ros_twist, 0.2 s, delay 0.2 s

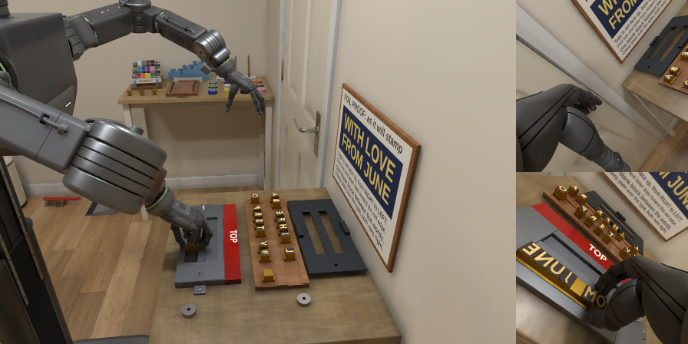R 382 -103 31, 0 1 -100, 100 -4 0, 30, tips 12 18 104, 20 60 105, 5 61 105, -8 35 49, -19 34 44. L 529 264 213, 0 0 -100, -97 26 0, 81, tips 13 10 103, 18 -89 104, 3 -90 105, -11 -90 102, -24 -88 86. Base. Camera 461 -766 555, 9 88 -47, 99 -11 0

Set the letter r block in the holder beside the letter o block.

right_twist: {linear: {x: 0.000, y: -0.001, z: 0.022}, angular: {x: 0.00, y: 0.00, z: 0.00}}
right_gripper: {position: 0.032}
right_thumb: {thumb_x: 0.000, thumb_y: 0.000, thumb_z: 0.000}
right_index: {index_x: 0.000, index_y: 0.000, index_z: 0.000}
right_middle: {middle_x: 0.000, middle_y: 0.000, middle_z: 0.000}
right_ring: {ring_x: 0.000, ring_y: 0.001, ring_z: 0.006}
right_little: {little_x: 0.000, little_y: 0.000, little_z: 0.000}
left_twist: {linear: {x: 0.000, y: 0.000, z: 0.000}, angular: {x: 0.00, y: 0.00, z: 0.00}}
left_gripper: {position: 0.081}
left_thumb: {thumb_x: 0.000, thumb_y: 0.000, thumb_z: 0.000}
left_index: {index_x: 0.000, index_y: 0.000, index_z: 0.000}
left_middle: {middle_x: 0.000, middle_y: 0.000, middle_z: 0.000}
left_ring: {ring_x: 0.000, ring_y: 0.000, ring_z: 0.000}
left_little: {little_x: 0.000, little_y: 0.000, little_z: 0.000}
cmd_vel: {linear: {x: 0.000, y: 0.000}, angular: {z: 0.00}}
